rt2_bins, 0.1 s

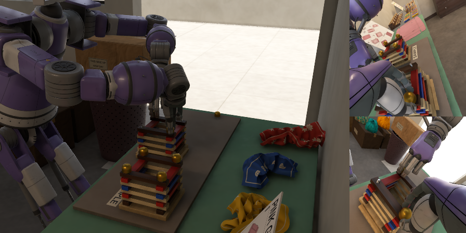R 517 -25 138, 0 0 -100, -35 94 0, 21, tips 15 30 124, 24 66 126, 6 65 126, -10 40 66. L 416 78 137, 0 0 -100, -36 93 0, 20, tips 15 -29 125, 24 -64 126, 6 -64 126, -10 -41 66. Base. Camera 922 -1007 634, -34 85 -39, 93 37 1

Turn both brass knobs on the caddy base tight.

0 128 128 128 127 129 121 247 128 133 126 128 126 127 128 126 127 128 128 128 128 128 128 128 128 121 247 129 122 125 128 131 127 128 131 127 128 128 128 128 128 128
